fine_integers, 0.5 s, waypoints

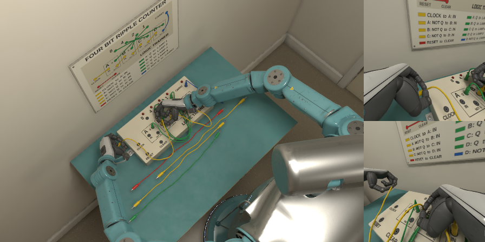R 593 47 75, -13 76 -64, 99 17 0, 0, tips 18 37 106, 19 54 109, 6 45 64. L 627 213 96, 0 -64 -77, -100 0 0, 0, tips 17 -38 106, 19 -53 108, 6 -44 66. Base. Camera 151 345 1387, 27 -26 -93, -69 -73 0
59257,4694,7477,-15290,-18198,-7186,0,1798,3732,10629,1872,5370,10865,645,4459,6354,62706,21251,9599,18152,-18181,6598,0,1735,-3801,10606,1890,-5307,10805,645,-4424,6625,0,0,0

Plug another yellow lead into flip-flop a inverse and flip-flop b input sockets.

59175,4568,7827,-16308,-19395,-6040,499,1750,3180,10696,1764,6199,10773,642,4334,7086,62724,21215,9588,18154,-18181,6592,0,1781,-4052,10454,1935,-5009,10643,642,-4426,6615,-11,2,0
